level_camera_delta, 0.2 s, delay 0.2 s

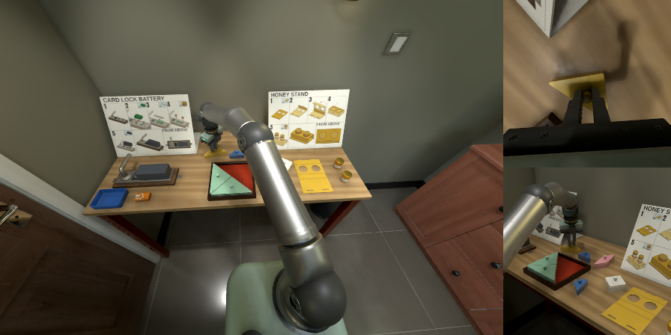R -201 607 664, -8 100 5, 52 0 86, 14. Camera 651, 0 75 66, 100 0 0

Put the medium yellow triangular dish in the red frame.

R508455494500506500486
